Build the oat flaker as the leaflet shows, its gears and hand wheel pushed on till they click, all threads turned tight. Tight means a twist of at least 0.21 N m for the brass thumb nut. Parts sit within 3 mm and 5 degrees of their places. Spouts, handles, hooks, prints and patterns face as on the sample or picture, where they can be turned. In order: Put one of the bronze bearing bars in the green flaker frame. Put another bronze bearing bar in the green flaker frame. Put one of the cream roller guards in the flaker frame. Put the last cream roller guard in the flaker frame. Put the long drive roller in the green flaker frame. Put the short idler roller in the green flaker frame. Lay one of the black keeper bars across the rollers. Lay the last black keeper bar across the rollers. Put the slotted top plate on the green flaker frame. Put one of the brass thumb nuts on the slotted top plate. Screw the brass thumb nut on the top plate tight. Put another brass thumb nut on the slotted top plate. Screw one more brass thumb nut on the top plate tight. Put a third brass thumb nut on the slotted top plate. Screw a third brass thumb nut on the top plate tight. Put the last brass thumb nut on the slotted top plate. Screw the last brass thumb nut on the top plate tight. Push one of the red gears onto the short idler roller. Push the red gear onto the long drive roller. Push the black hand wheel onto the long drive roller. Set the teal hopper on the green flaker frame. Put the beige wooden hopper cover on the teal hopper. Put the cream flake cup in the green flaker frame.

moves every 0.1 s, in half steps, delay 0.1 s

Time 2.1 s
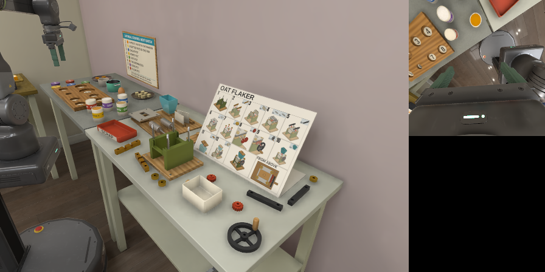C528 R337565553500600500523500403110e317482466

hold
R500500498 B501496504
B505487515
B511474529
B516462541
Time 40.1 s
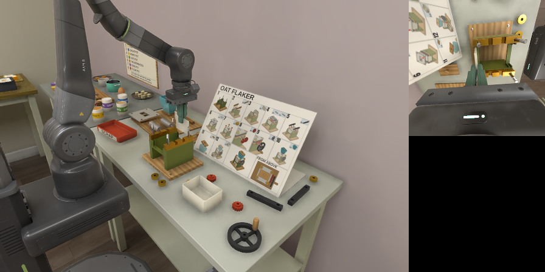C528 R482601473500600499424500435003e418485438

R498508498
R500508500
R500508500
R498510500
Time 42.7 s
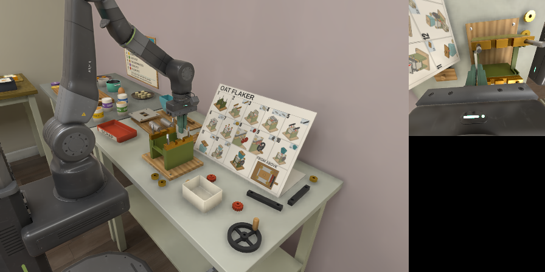C528 R482611473500600500424500435012e424487443

R498500498
hold
hold
hold
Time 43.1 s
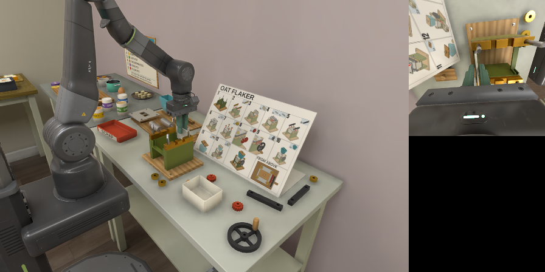C528 R482611473500600500424500435012e424487443

hold
hold
hold
hold
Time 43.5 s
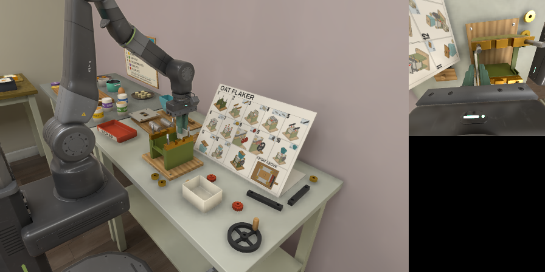C528 R482611473500600500424500435012e424487443

hold
hold
hold
hold
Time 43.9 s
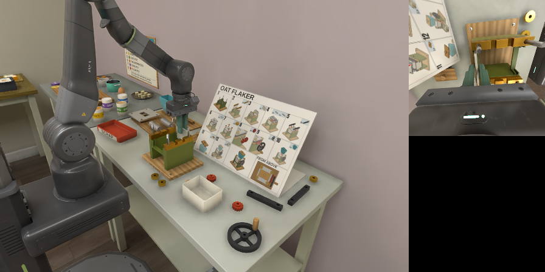C528 R482611473500600500424500435012e424487443

R498486500
R498472500
R500464504
R499466512500500500510
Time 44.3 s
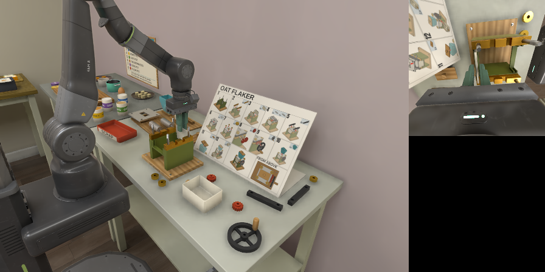C528 R482607473500600500424500435012e421486440

R500478538
R502490566
R499500588
R496504600500502500500
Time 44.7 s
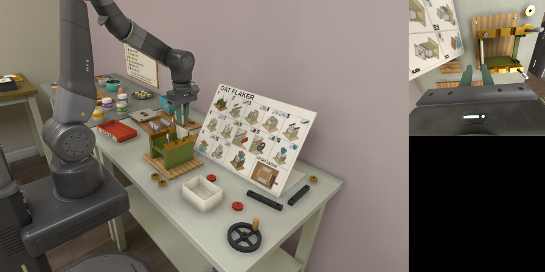C528 R482603484500600499424500435022e422487446

R492504606
R488502605502502500500
R486504605
R482508603502502500500
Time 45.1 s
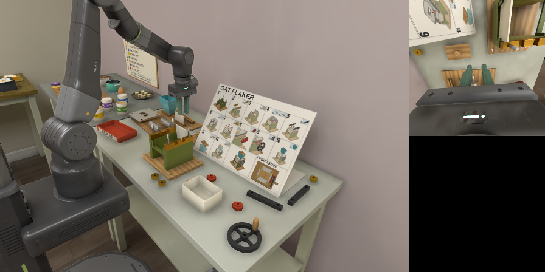C528 R480604508500600499423500437022e425492459

R480512603
R480516601502502500500
R478524599
R478530595502502500500
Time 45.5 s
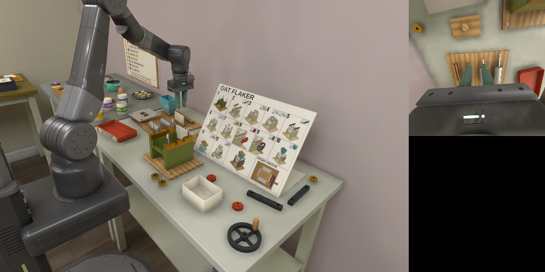C528 R476607531500600500422500438022e427499473

R481536581
R484542561
R490538533
R497528510
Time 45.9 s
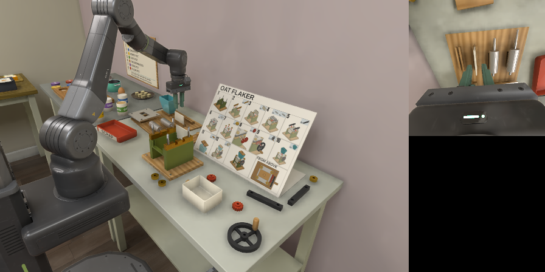C528 R472616548500600500421500438022e427507485

R500514498
hold
hold
hold
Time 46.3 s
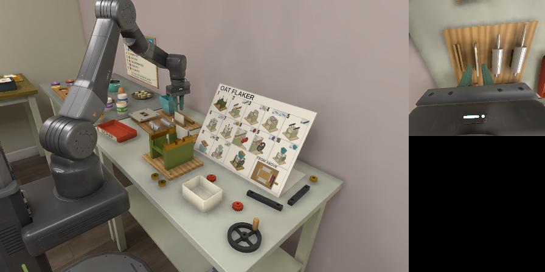C528 R472619548500600500421500438022e428508486

hold
hold
R500498496
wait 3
R500508496500502500500
R502520496
R502528496
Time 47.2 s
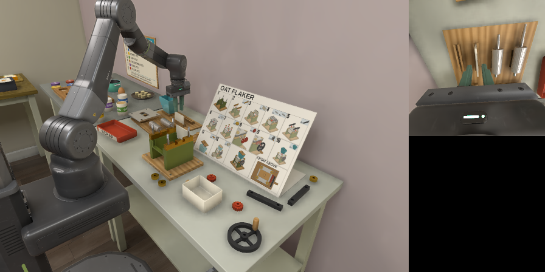C528 R472621548500600500421500439022e428508486

R500530496
R500526496
R500518498
hold
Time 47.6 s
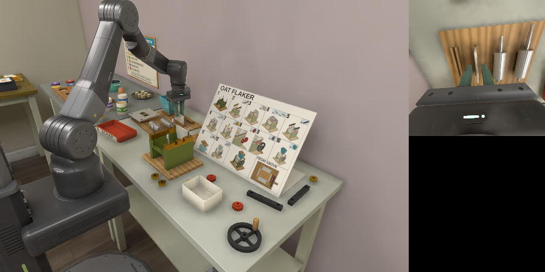C528 R473627547500600500421500439022e430511489

R498502498
R498500496500500500478
hold
R500498498
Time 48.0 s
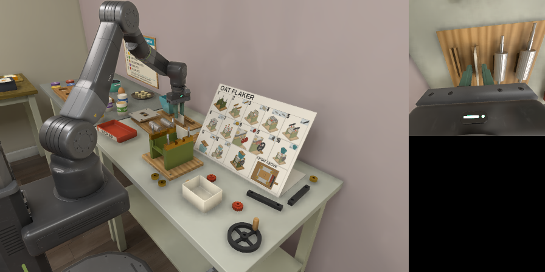C528 R473628547500600500421500439022e430511489

hold
hold
hold
hold
hold
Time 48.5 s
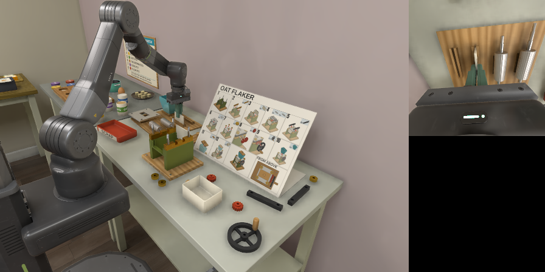C528 R473628547500600500421500439003e430511489

R500486498
R500474496
R499466490
R495462482
R489458457
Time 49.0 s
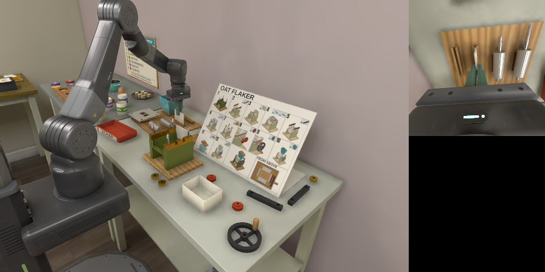C528 R472622546500600500421500439003e428507485

R484454433
R481450419
R477450410500498500500
R478450408
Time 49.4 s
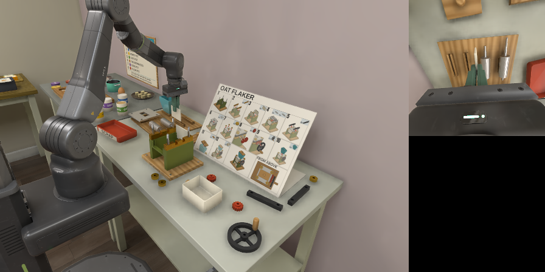C528 R469612532500600501421501439003e423496470

R478448408
R480448409498498502500
R482448407
R484448407500498500500
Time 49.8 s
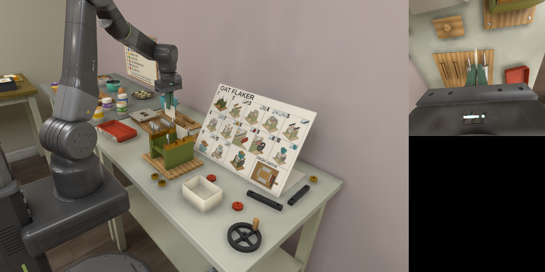C528 R464601512500600500422500437003e416487451

R486450407
R490454405498498500500
R492458403
R496462402498498500500
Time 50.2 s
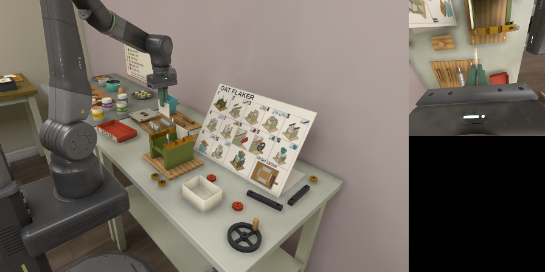C528 R461591491500600501423500436003e406483431

R498468398
R500478396
R502490398498498500500
R504506410
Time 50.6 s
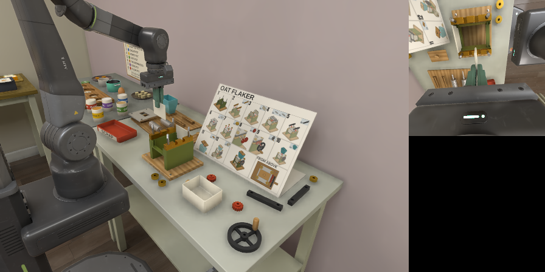C528 R461585468500600501423501436003e396482416

R504520430
R505538458
R503550484
R502544498
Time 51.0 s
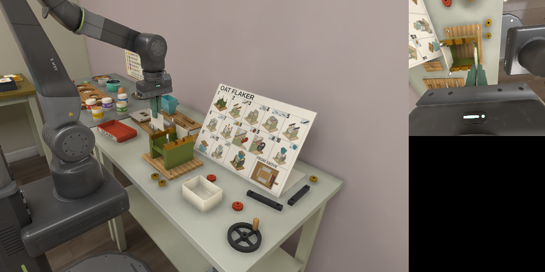C528 R461591455500600500424500435003e395482417

R500532500
R500516500
hold
hold
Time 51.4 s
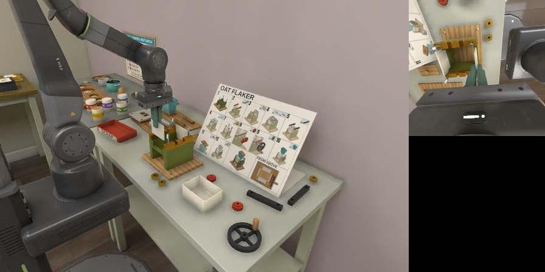C528 R461597455500600500424500435003e398482419

hold
hold
R500500502
R500502502
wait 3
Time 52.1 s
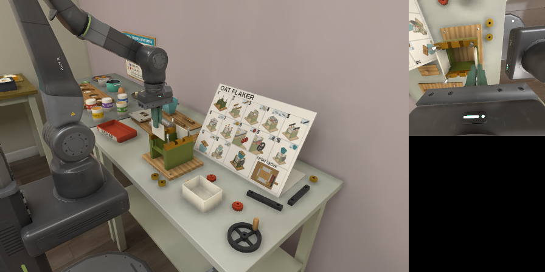C528 R462597455500600500424500435003e398482419

hold
R500502500
R500506500
R500508500
R498510500
R498510500
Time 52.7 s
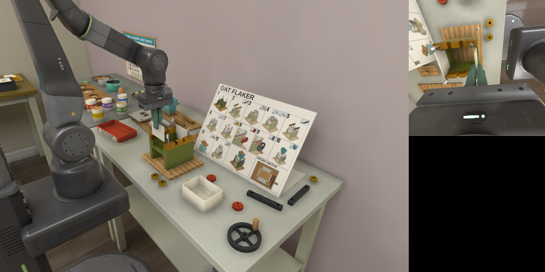C528 R461599455500600500424500435003e399482420

R500508500
R502508500
R500510500
R500510500
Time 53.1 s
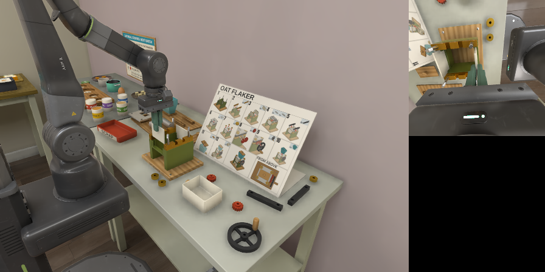C528 R461601455500600500424500435003e400482421

R500510500
R500510500
R498510500
R500510500
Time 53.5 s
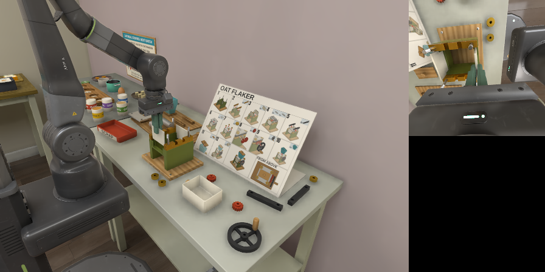C528 R461603455500600500424500435003e402482423

R500510500
R500510500
R500508500
R500508500
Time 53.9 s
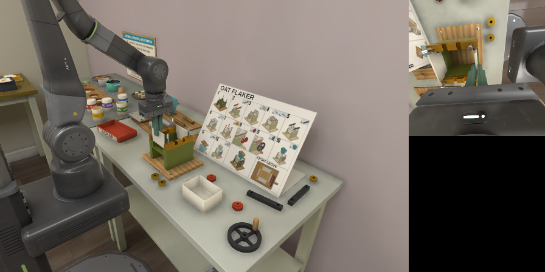C528 R462606456500600500424500435003e403482424

R500510500
R500510500
R498510500
R498510500
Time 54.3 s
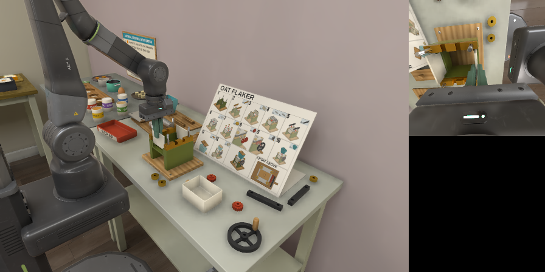C528 R461608456500600500424500435003e405482426

R500510500
R500510500
R500508500
R500508500
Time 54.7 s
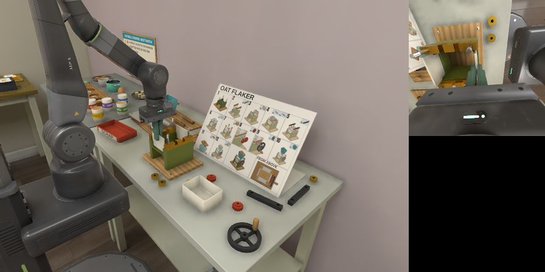C528 R461610456500600500424500435003e407482427

R500508500
hold
hold
R500500500500500500510
R500500500500500500509
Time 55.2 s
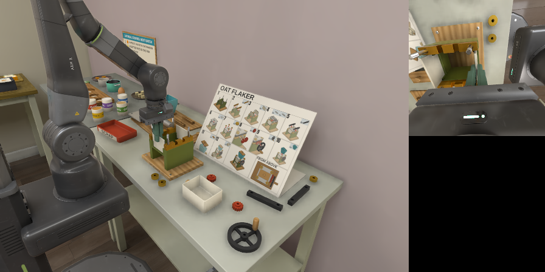C528 R462611456500600500424500435003e408483428

hold
hold
hold
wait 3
R498488500
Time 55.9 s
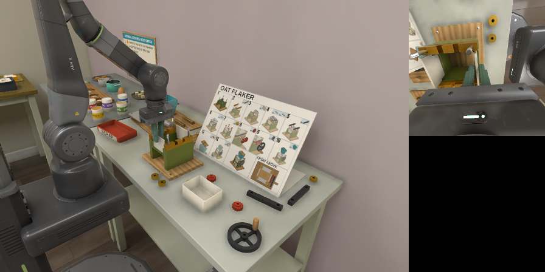C528 R462611456500600500424500435012e408483428

R498472500500498500500
R498456504500496500500
R497446514500490500540
R494446540500480500540
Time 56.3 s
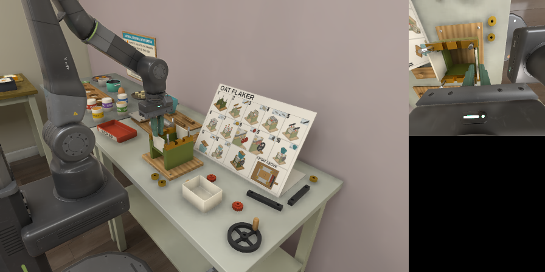C528 R461602457500600500426500432012e401482422

R490452566500472500540
R485468587500462500540
R482482597500454502540
R482494601500448502540
